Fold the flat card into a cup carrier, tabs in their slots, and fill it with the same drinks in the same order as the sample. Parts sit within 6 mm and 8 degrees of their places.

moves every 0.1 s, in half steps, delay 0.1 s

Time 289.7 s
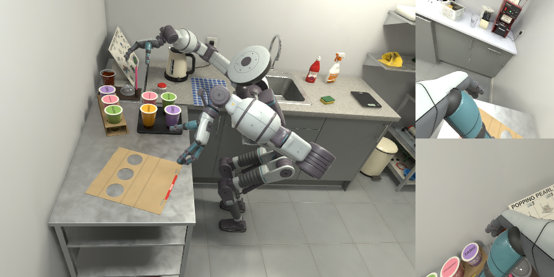C539 R418693657472561426408504538119t521486652i530630654m506630655e528713762 L495686467422563499466459585119t521513652i530370654m506370654e629675453

hold
R500496500 L500498500
R500488500e495502496 L502490501e505486503
R503476499e493500492 L502478501e506470505
R503468499e494490490 L503468499e509458504
R502460501e495480491 L503460499e505454503
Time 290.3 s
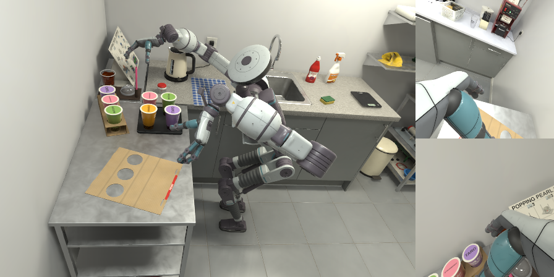C539 R418690657472561426408504538119t521486652i530630654m506630655e527713761 L495684467422563499466459585119t521513652i530370654m506370654e629673454

R500450500e495472491 L500452500e505450503
R501448498e492470489 L500448500e501450503
R500452500e495470491 L500452500e502454501
R500456500e499468493 L500456500499500502500e503458499
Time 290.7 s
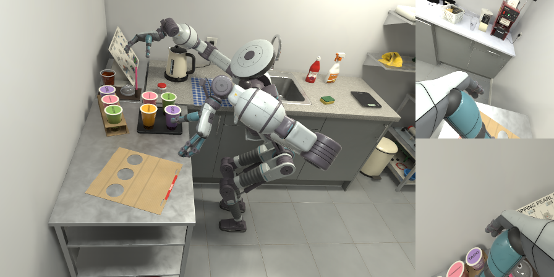C539 R419680657472561426408504538119t521486652i530630654m506630655e526708759 L496675467422563499466459585119t521513652i530370654m506370654e630663454

R500456500501500503500e500466496 L500458500e503458499
R500456500e501466494 L500456500e501458498
R500456500e499464493 L500454500e501458498
R500456500e499464493 L500458500e501458498
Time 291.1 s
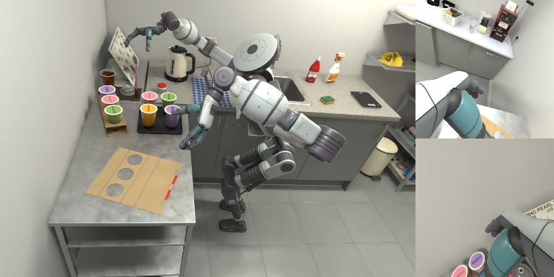C539 R419671657472561426408503538119t521486652i530630654m506630655e526701758 L496665467422562498466459585119t521513652i530370654m506370654e630654454

R500458500e500464496 L500460500e501458498
R500456500e500462496 L500456500e501458498
R500458500e502462496 L500458500e501460498
R500460500e502464496 L502460501e502462496
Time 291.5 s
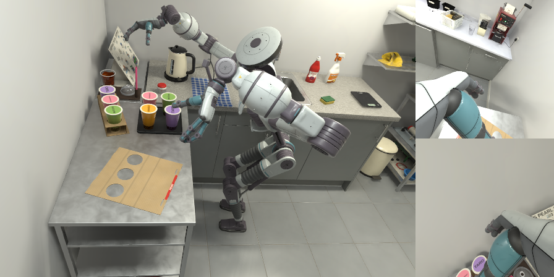C539 R419662657472561426408503538119t521486652i530630654m506630655e526694757 L496657467422562498466459585119t521513652i530370654m506370654e630645454

R500458500e503462495 L500458500e502460496
R501454498e503460495 L500456500e502458496
R503458499e504460495 L500458500502500501500e502460496
R502456501e504458495 L502456501e502460496
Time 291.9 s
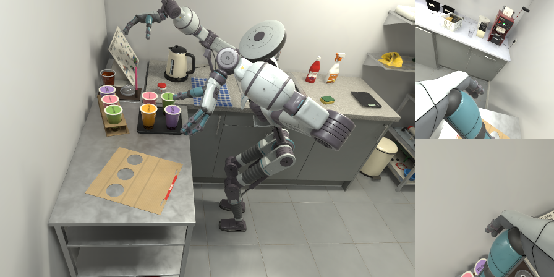C539 R419653657472561426408503538119t521486652i530630654m506630655e526686756 L496648467422562499466459585119t521513652i530370654m506370654e630636454

R502456501e506458496 L503458499e500460496
R500456500e506458496 L503458499e501458494
R500456500e507456494 L500456500e499456493
R500454500e509454495 L500454500e498454495
